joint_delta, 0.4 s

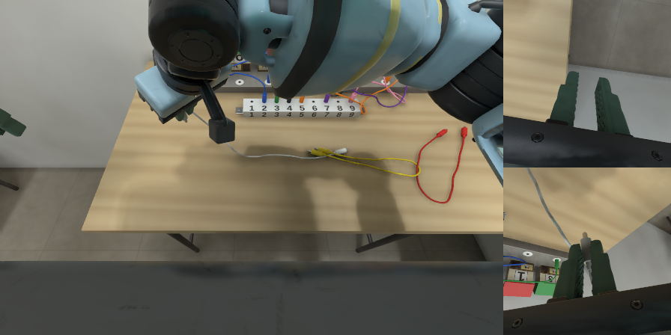R joints 125 6 -80 103 71 -81 51, 479 118 175, 34 35 -87, -72 69 0, 10. L joints 143 78 -93 119 98 -98 37, 435 391 183, 8 -1 -100, 8 100 0, 20. Torso joints 299. Base. Head 0 60. Camera 213 0 442, 50 0 -87, 0 -100 0

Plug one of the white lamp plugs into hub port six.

R560578558532595460457490 L503499502499502497500500 T497 B500500500 E499500
